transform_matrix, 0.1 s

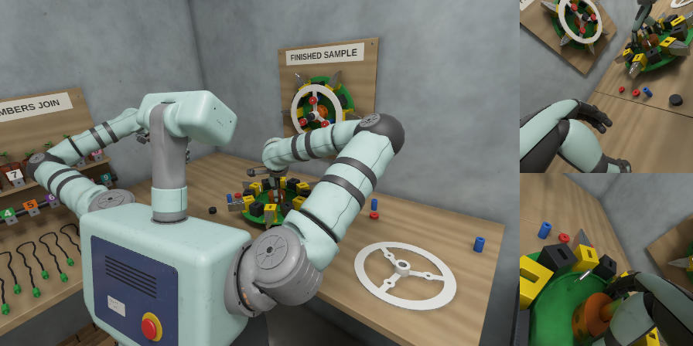R 523 -7 923, -1 1 -100, 90 44 -1, 68, tips 13 -1 105, 21 79 105, 5 79 106. L 468 367 1019, -1 -1 -100, -82 57 0, 49, tips 13 -9 104, 20 -70 105, 5 -70 105. Base. Camera -178 -394 1363, 77 49 -41, 49 -87 -11
right matrix: -0.439 0.899 -0.015 0.523 0.899 0.439 0.006 -0.007 0.012 -0.011 -1.000 0.923; gripper: 0.068; thumb: 0.013 -0.001 0.105; index: 0.021 0.079 0.105; middle: 0.005 0.079 0.106
left matrix: -0.575 -0.818 -0.007 0.468 -0.818 0.575 -0.006 0.367 0.009 0.002 -1.000 1.019; gripper: 0.049; thumb: 0.013 -0.009 0.104; index: 0.020 -0.070 0.105; middle: 0.005 -0.070 0.105
base: 0.000 0.000 0.000

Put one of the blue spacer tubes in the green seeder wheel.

right matrix: -0.438 0.899 -0.014 0.523 0.899 0.439 0.007 -0.004 0.012 -0.010 -1.000 0.940; gripper: 0.065; thumb: 0.013 0.002 0.105; index: 0.020 0.076 0.105; middle: 0.005 0.077 0.106
left matrix: -0.575 -0.818 -0.007 0.468 -0.818 0.575 -0.006 0.368 0.009 0.003 -1.000 1.019; gripper: 0.048; thumb: 0.013 -0.009 0.105
